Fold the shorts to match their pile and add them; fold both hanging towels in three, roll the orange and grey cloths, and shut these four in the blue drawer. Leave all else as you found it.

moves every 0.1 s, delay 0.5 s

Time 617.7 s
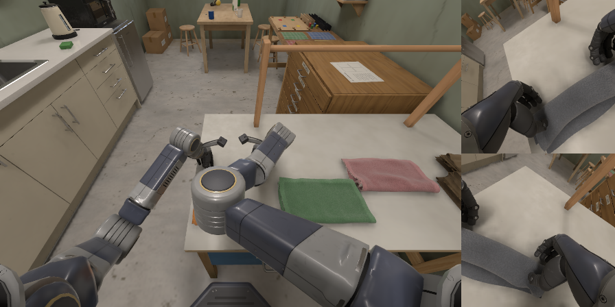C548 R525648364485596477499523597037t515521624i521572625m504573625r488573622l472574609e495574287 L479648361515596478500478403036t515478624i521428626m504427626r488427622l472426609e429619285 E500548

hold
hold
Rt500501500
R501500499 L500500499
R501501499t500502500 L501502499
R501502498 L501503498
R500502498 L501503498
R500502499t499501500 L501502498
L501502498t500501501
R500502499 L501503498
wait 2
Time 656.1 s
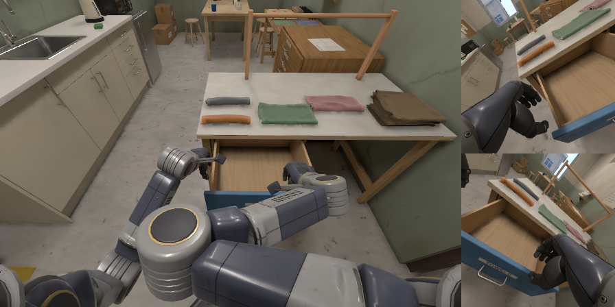C548 R549629332501599516504483599031t515523624i522569625m504570625r487570622l473572609e482570267 L478636350515599505501505400042t515482624i521424625m504425626r487424621l473422609e432629267 E500548

R508466511511498496500e510528502
R504464510512497496500e512530501
R500463509512495495500e514531501
R496464508511494494500e517532501
R493466506510492493500e521534502
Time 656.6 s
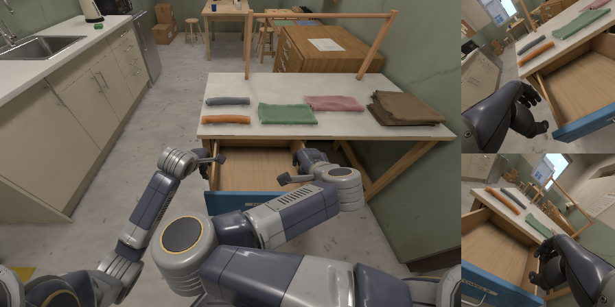C548 R555616339507594532504468595031t515523624i522569625m504570625r487570622l473572609e485582268 L478636350515599505501505400042t515482624i521424625m504425626r487424621l473422609e432630267 E500548

R491470504508491492500e525535504
R491475503507492491500e529535504
R491483503505492490500e533535503
R493491504502493488500e537534503
R496498505499494488500e540531503
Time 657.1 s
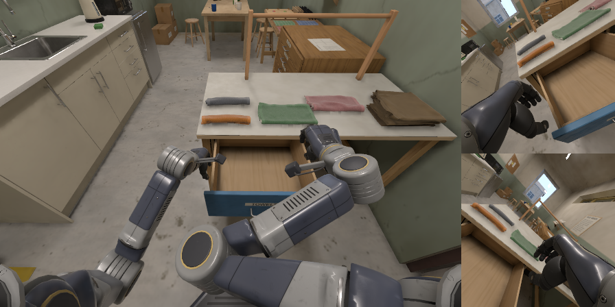C548 R556596345512585551492449586031t515523624i522569625m504570625r487570622l473572609e494599268 L478636350515599505501505400042t515482624i521424625m504425626r487424621l473422609e432630267 E500548

R497504506498495489500e542528502
R495507507497496491500e540524501
R491505508498496495500e536518502
R485501510500495499500e532512503
R477496510501494503500e528508505
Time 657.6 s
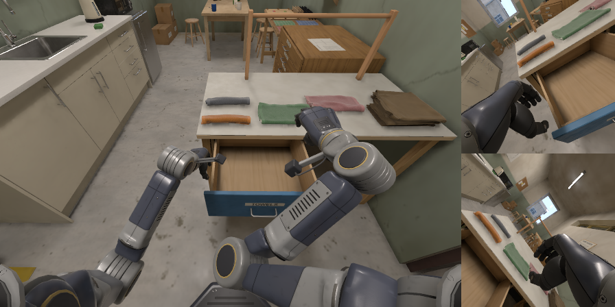C548 R551586348520577560469447579031t515523624i522569625m504570625r487570622l473572609e512617270 L478636350515599505501505400042t515482624i521424625m504425626r487424621l473422609e432629267 E500548

R471491510502493506500e525504508
R467488509502492508500e523501510
R465488507501492509500e522500511
R464491504500492509500e522499511
R465496502499492508500e523499510
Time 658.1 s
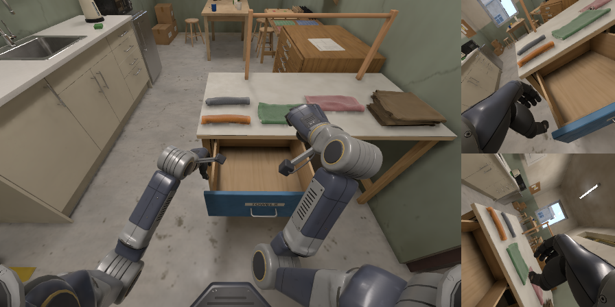C548 R546588353523577559457454577031t515523624i522569625m504570625r487570622l473572609e530626272 L478636350515599505501505400042t515482624i521424625m504425626r487424621l473422609e432630267 E500548

R467501500497492508500e523499509
R468506498494492508500e524498508
R470511496493493507500e524497506
R473516494491495505500e525498504
R476521493490496505500e525497504
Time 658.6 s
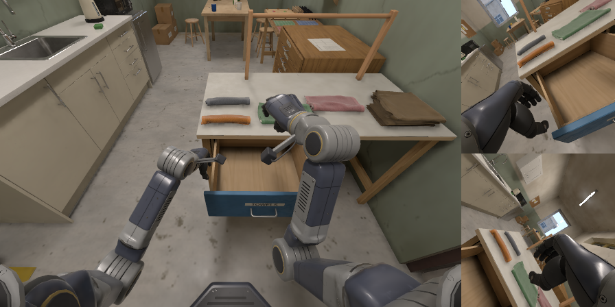C548 R526584357503579561454446571031t515523624i522569625m504570625r487570622l473572609e543626277 L478636350515599505501505400042t515482624i521424625m504425626r487424621l473422609e432630267 E500548

R479526492488496505500e524497502
R482529490487497504500e523497501
R485531489486498503500e523497500
R489534488486500503500e523497499
R492536487485501502500e522497498
